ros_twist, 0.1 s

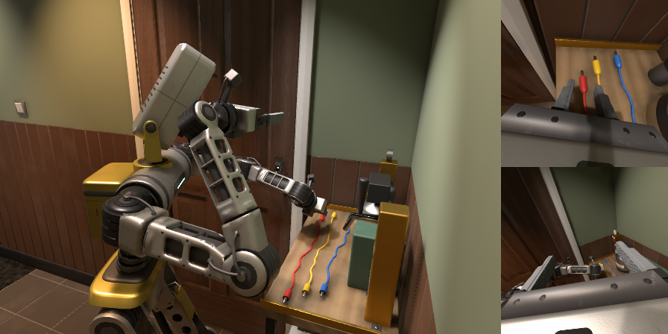R 324 -47 488, 52 85 -7, 85 -52 -4, 110. L 555 327 50, 44 63 -64, 82 -57 0, 36. Base. Camera 347 -840 621, -5 95 -32, 100 5 0

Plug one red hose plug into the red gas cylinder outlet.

right_twist: {linear: {x: 0.000, y: 0.000, z: 0.000}, angular: {x: 0.00, y: 0.00, z: 0.00}}
right_gripper: {position: 0.110}
left_twist: {linear: {x: 0.030, y: 0.040, z: -0.043}, angular: {x: -0.02, y: 0.04, z: -0.04}}
left_gripper: {position: 0.036}
cmd_vel: {linear: {x: 0.000, y: 0.000}, angular: {z: 0.00}}
